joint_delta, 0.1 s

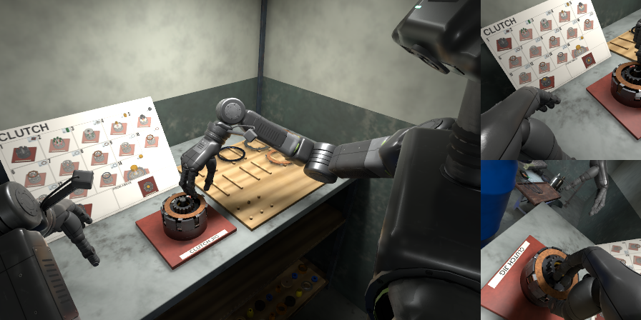R joints 55 29 -28 92 74 -88 -34, 537 -139 860, 2 6 -100, 32 94 7, 26, tips 14 26 125, 24 68 125, 6 67 125, -10 40 66, -21 39 59. L joints 59 22 -19 84 58 -91 4, 593 147 901, -17 -30 -94, -87 49 0, 96, tips 15 12 123, 21 -106 124, 4 -106 125, -13 -107 122, -28 -104 102. Torso joints 210. Base. Camera 132 371 1349, 41 -74 -52, -87 -50 2

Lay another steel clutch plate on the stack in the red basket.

R444511552513542555460500t500500500i500500500r500500500l501500499 L500500500500500500500500 B500500500
